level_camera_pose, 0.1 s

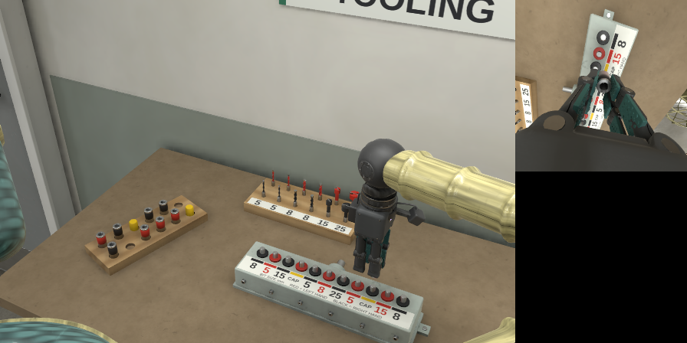R 207 787 839, -1 100 0, -49 0 -87, 20. Base. Camera 942, -1 56 83, 100 2 0
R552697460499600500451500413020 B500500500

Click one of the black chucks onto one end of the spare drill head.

R557696458500600500452500412000
